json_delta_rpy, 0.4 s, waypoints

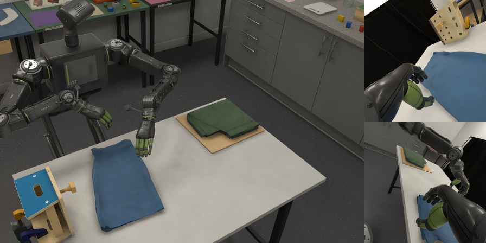R 327 -9 113, 6 21 -98, 58 79 21, 50, tips 15 14 124, 21 80 125, 4 80 125, -13 80 121, -28 82 109. L 594 56 117, 25 -18 -95, -69 65 -31, 50, tips 15 -14 124, 21 -80 125, 4 -80 125, -13 -80 121, -28 -82 109. Base. Camera 1745 -576 1315, -63 47 -62, 56 83 5

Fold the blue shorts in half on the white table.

{"right": {"position": {"x": 23.7, "y": -16.2, "z": -7.9}, "rotation": {"roll": 0.3, "pitch": 2.4, "yaw": -8.9}, "grip": 0.49, "thumb": {"thumb_x": 0.0, "thumb_y": 1.0, "thumb_z": 0.0}, "index": {"index_x": -1.0, "index_y": 0.0, "index_z": 0.0}, "middle": {"middle_x": 0.0, "middle_y": -1.1, "middle_z": 0.0}, "ring": {"ring_x": 0.0, "ring_y": -1.0, "ring_z": 0.0}, "little": {"little_x": 0.0, "little_y": -1.7, "little_z": 0.0}}, "left": {"position": {"x": -45.0, "y": 19.2, "z": -8.1}, "rotation": {"roll": -0.9, "pitch": 4.2, "yaw": 5.2}, "grip": 0.50, "thumb": {"thumb_x": 0.0, "thumb_y": -1.0, "thumb_z": 0.0}, "index": {"index_x": 0.0, "index_y": 1.0, "index_z": 0.0}, "middle": {"middle_x": 0.0, "middle_y": 0.4, "middle_z": 0.0}, "ring": {"ring_x": 0.0, "ring_y": 1.0, "ring_z": 0.0}, "little": {"little_x": 0.1, "little_y": 1.3, "little_z": 0.0}}, "base": {"forward": 0.1, "left": -0.2, "turn_left": 0.0}}
